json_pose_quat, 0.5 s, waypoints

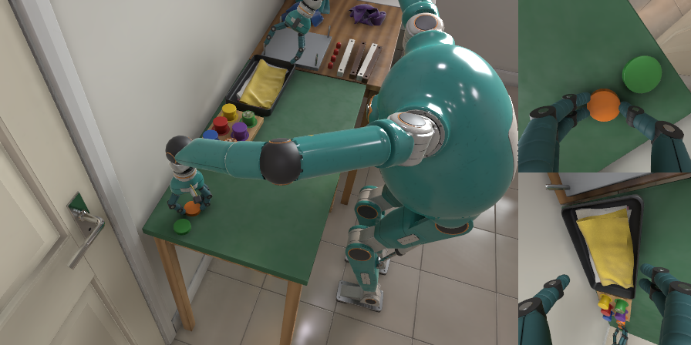R 533 -271 137, 40 32 -86, -92 14 -38, 100, tips 0 -59 146, 12 58 147, -12 57 147. L 589 391 17, -1 0 -100, 71 70 -1, 38, tips 0 28 145, 12 -27 147, -12 -28 146. Base. Camera 181 1010 1009, 21 -62 -76, -94 -33 1
{"right": {"position": [0.533, -0.271, 0.137], "rotation": [0.265, -0.657, 0.706, -0.021], "gripper": 0.100, "thumb": [0.000, -0.059, 0.146], "index": [0.012, 0.058, 0.147], "middle": [-0.012, 0.057, 0.147]}, "left": {"position": [0.589, 0.391, 0.017], "rotation": [0.004, -0.385, -0.923, 0.001], "gripper": 0.038, "thumb": [0.000, 0.028, 0.145], "index": [0.012, -0.027, 0.147], "middle": [-0.012, -0.028, 0.146]}, "base": [0.000, 0.000, 0.000]}

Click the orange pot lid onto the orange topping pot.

{"right": {"position": [0.532, -0.271, 0.136], "rotation": [0.265, -0.657, 0.705, -0.022], "middle": [-0.012, 0.058, 0.147]}, "left": {"position": [0.589, 0.391, 0.047], "rotation": [0.003, -0.385, -0.923, 0.009], "gripper": 0.024, "thumb": [0.000, -0.005, 0.131], "index": [0.012, 0.000, 0.137], "middle": [-0.012, 0.000, 0.136]}}
